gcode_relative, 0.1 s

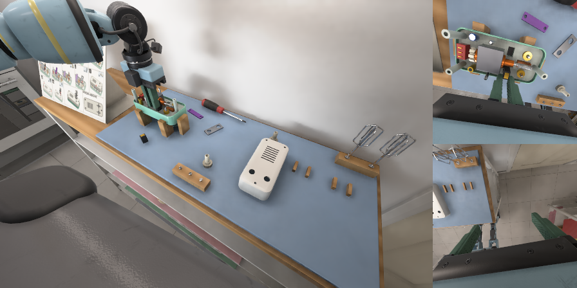R 417 -350 297, -1 0 -100, 0 -100 0, 110. L 507 401 123, 0 0 -100, -11 -99 0, 11. Base. Head 25 48. Camera 186 33 427, 61 28 -74, 42 -91 0

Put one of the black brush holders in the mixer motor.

T2 G91 G1 X0.0 Y0.0 Z-1.1 A0.0 B0.0 C0.0 S8.7
